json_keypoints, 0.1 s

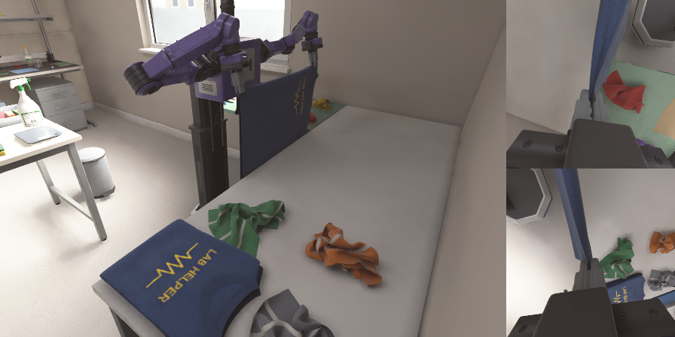R 316 -299 1143, 24 -1 -97, 97 -6 24, 4. L 355 328 1143, 24 -2 -97, -97 6 -24, 8. Base. Camera 908 -1155 1416, -46 73 -50, 85 53 0
{"right": {"points": [287.2, -297.1, 1259.9, 304.2, -297.9, 1140.5, 327.0, -299.2, 1146.1]}, "left": {"points": [327.1, 330.2, 1259.6, 342.1, 329.1, 1139.7, 368.9, 327.5, 1146.3]}, "base": [0.0, 0.0, 0.000]}

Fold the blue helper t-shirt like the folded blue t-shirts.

{"right": {"points": [308.0, -299.0, 1233.8, 324.1, -299.8, 1114.4, 344.7, -301.0, 1119.1]}, "left": {"points": [347.6, 328.7, 1233.4, 360.2, 328.0, 1113.3, 387.7, 326.3, 1119.5]}, "base": [0.1, 0.0, 0.000]}
